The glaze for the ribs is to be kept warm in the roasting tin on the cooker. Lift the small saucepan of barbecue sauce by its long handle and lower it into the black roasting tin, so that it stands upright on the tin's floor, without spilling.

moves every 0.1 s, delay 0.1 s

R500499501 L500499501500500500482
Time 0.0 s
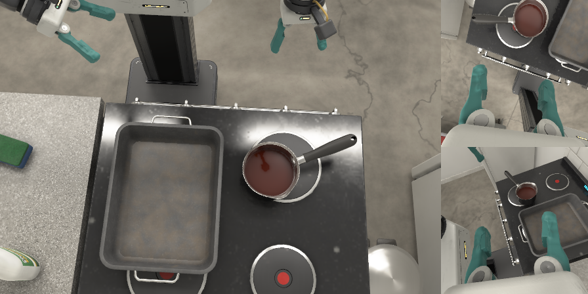C572 R454654349580556480480493402072e399594431 L539673356506595469400505495072e459613384

L502505498499504500500
L506515493499510499500
L509522488498516499500
L511526486497519499500
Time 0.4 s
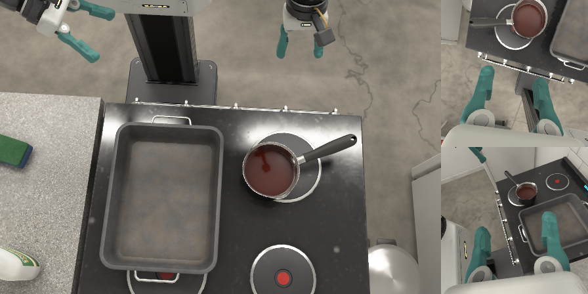C572 R454654349580556480480493402072e399594431 L541679353503595468400505508054e465610383

L511527485497520499500
L511527485497520498500
L511527486496520498500
L510527486496520499500
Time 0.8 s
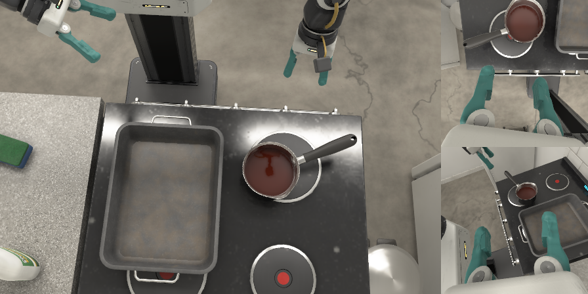C572 R454654349580556479480493402072e399594431 L546691346494593464407507535054e480608379

L510527486497520499500
L511527486497520498500
L511528485496520498500
L510528486496520499500
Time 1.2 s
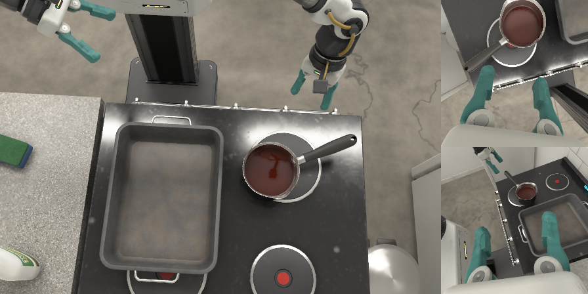C572 R454654349580556479480493402072e399594431 L551702339485592464421510560054e492614371

L510528486497520499500
L510528487497519498500
L509528487496519498500
L509528487496520498500
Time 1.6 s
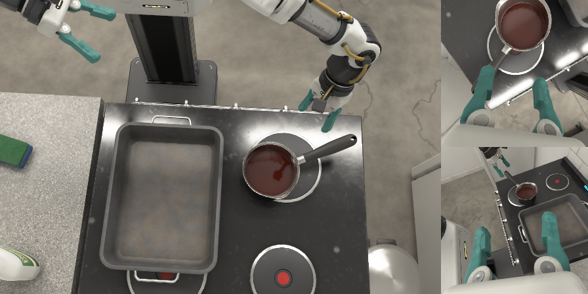C572 R454654349580556479480493402072e399594431 L555714333476591466441514579054e502625364

L508529487497520499500
L508530487497520499500
L506527489497518499500
L504522491497515498500
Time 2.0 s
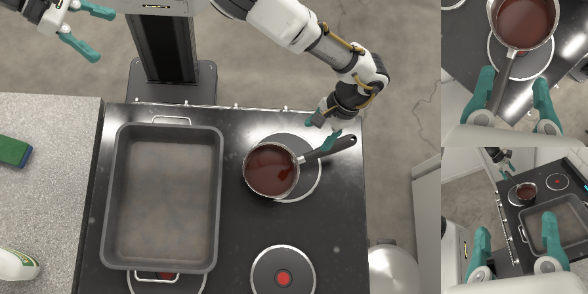C572 R454654349580556479480493402072e399594431 L558727327468590470465518592054e511637360

L502514495498509499500
L500506498499504499500
L499500501
hold
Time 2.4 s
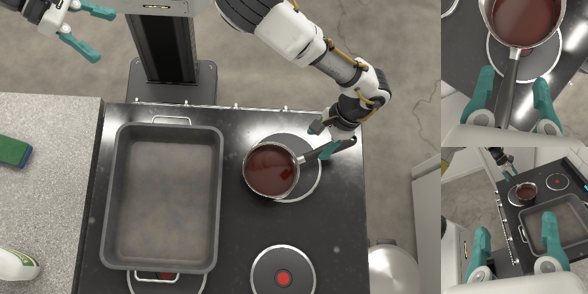C572 R454654349580556480480493402072e399594431 L559731326466590472473520594054e513640360

hold
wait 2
L499498501
hold
hold
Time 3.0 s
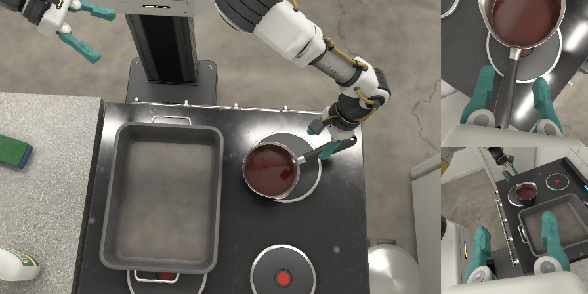C572 R454654349580556480480493402072e399594431 L559730326466590472473520594054e513640360

L499500501
L498510498
L497522495
L497531494
L498533494
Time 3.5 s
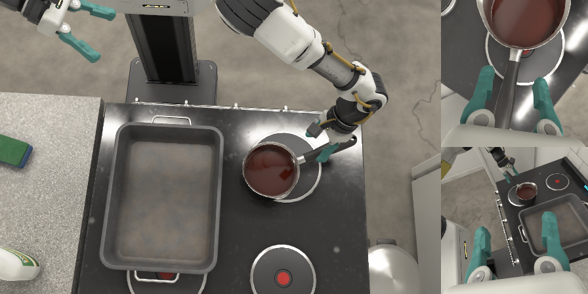C572 R454654349580556480480493402072e399594431 L559736324466590472473520594054e515646359

L498529495
L499521497
L499511499
hold
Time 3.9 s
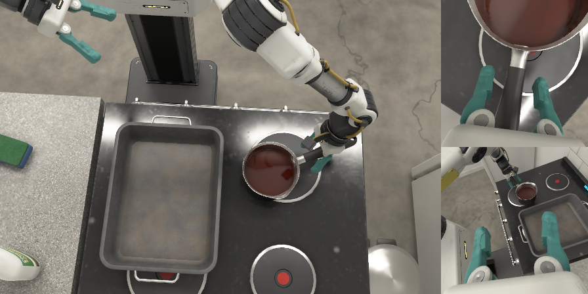C572 R454654349580556480480493402072e399594431 L558748322466590472473519594054e517653358

hold
hold
L499500501500500501460
L499500501500500501460
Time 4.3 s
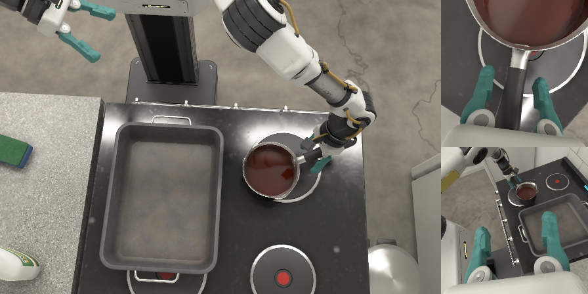C572 R454654349580556480480493402072e399594431 L558748322467590472473520594054e517653358

L499500501499500500460
L499499501499500500500
L498499501500500501460
L499500501500500501475
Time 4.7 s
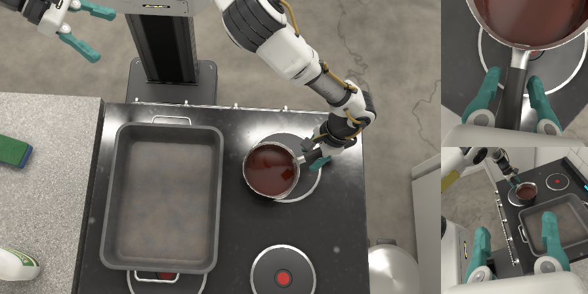C572 R454654349580556480480493402072e399594431 L558748322467590471473520594019e517653358

hold
hold
L498499501
hold
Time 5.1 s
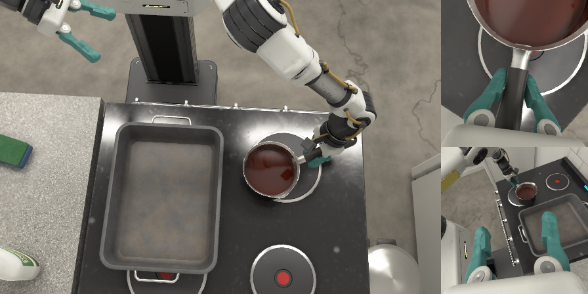C572 R454654349580556480480493402072e399594431 L558748322467590472473520594018e517653358

L498498501
L498492501
L497483501
L493469501499498502500e490482499
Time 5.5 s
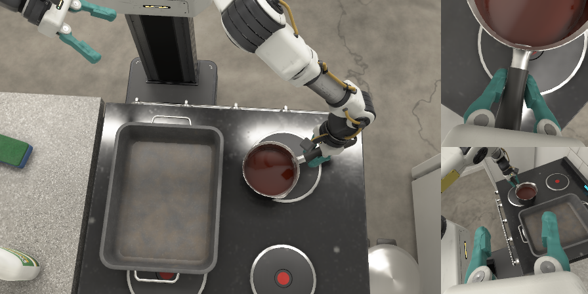C572 R454654349580556480480494402072e399594431 L558746322468591472473519594018e515651358

R497499503 L488460503499495503500
L479452503499492502500
L469452502499491502500
L458461500499490503500
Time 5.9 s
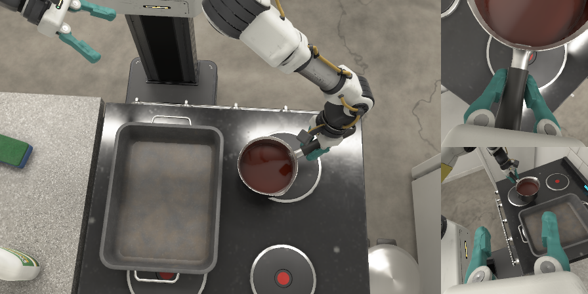C572 R454654349580556480480493402072e399594431 L551729322473591469464520591018e504636359

L451472498499489504500
L447482497499488504500
L445488497498488504500
L444493497499489503500
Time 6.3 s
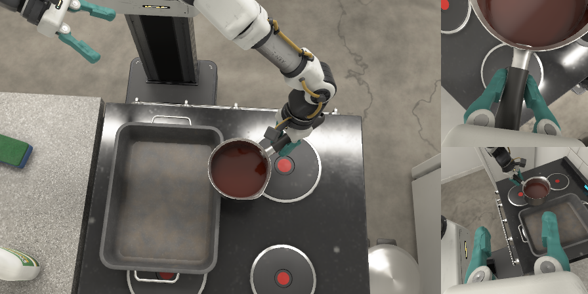C572 R454654349580556480480494402072e399594431 L530722321479591464448521583018e488623364

L443495497499489503500
L443496496498490505500
L444497496497491506500
L444498495498491505500
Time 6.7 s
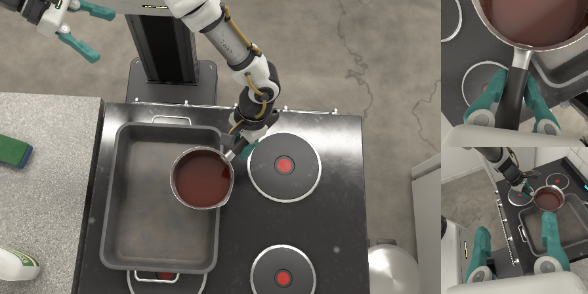C572 R454654349580556480480494402072e399594431 L508722319484590460434520572018e475616372

L446500495499492503500
L451502494498493503500
L456505495497495503500
L468507496498497503500
